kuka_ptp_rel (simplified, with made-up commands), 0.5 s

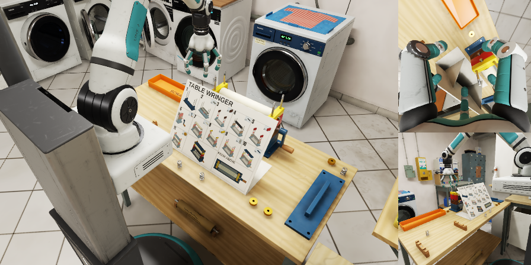R joints -17 33 93 -1 54 107, 609 169 280, 0 -1 -100, 1 -100 1, 110, tips 0 -63 146, 60 -19 147, 37 51 147, -37 51 147, -60 -20 147. Torso joints 817. Base. Camera -219 -546 879, 56 50 -67, 66 -75 -1

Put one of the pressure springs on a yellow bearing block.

PTP_REL {A1 -12.46, A2 7.71, A3 -1.92, A4 0.42, A5 -5.90, A6 5.51}
GRIP(109.4)
